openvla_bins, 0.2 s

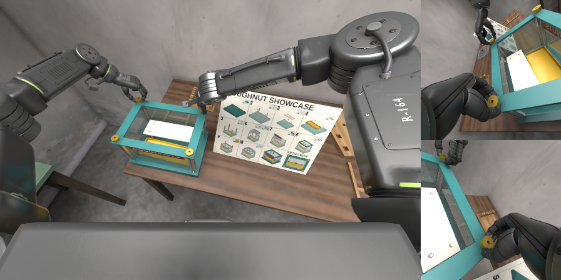R -31 -120 613, 0 53 85, -26 -82 51, 18, tips 11 23 104, 20 54 105, 4 53 105, -8 33 49, -18 34 44. L -296 -168 645, -1 52 85, -98 18 -12, 18, tips 13 -24 104, 20 -55 105, 4 -54 105, -8 -33 50, -18 -33 45. Base. Head 0 58. Camera 669, 0 -52 -85

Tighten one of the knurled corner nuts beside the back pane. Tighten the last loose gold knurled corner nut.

128 128 128 128 153 171 10 129 128 128 128 128 128 128 128 128 128 128 128 128 128 128 128 128 128 128 130 130 10 128 128 128 128 128 128 129 128 129 128 128 127 128 127 127 128 128 128 128 128
